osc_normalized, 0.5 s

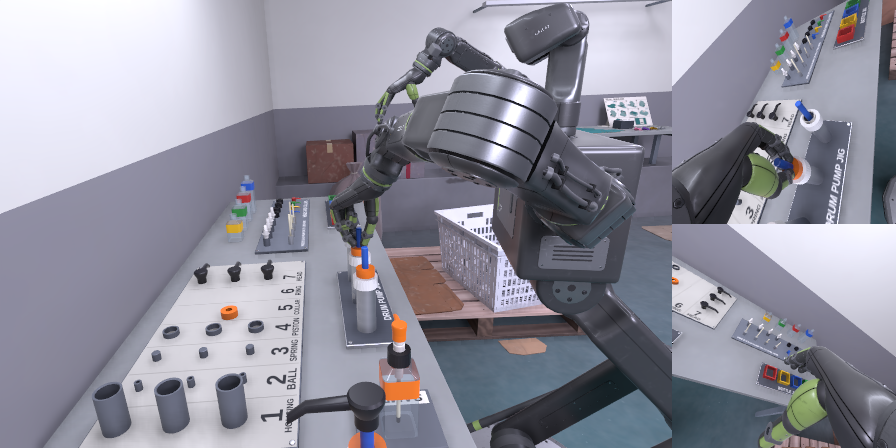R 327 -344 334, 0 0 -100, 100 0 0, 96, tips 15 -12 123, 21 106 124, 4 106 125, -13 107 122, -28 104 102. L 387 109 136, -3 1 -100, -87 48 4, 4, tips 15 -38 123, 23 -58 124, 6 -56 123, -10 -40 61, -21 -39 55. Base. Camera 281 833 413, 19 -93 -31, -98 -19 -4

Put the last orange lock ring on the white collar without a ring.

[0.003, 0.000, -0.001, 0.000, 0.000, 0.000, -1.00, 0.000, 0.000, 0.000, 0.000, 0.000, 0.000, 0.000, 0.000, 0.000, 0.000, 0.000, 0.000, 0.000, 0.000, 0.000, 0.003, 0.000, 0.010, 0.000, 0.000, 0.000, 0.48, -0.004, 0.126, 0.016, 0.005, -0.089, 0.007, 0.000, -0.091, 0.011, -0.003, -0.003, 0.026, -0.009, -0.006, 0.025, 0.000, 0.000, 0.000]
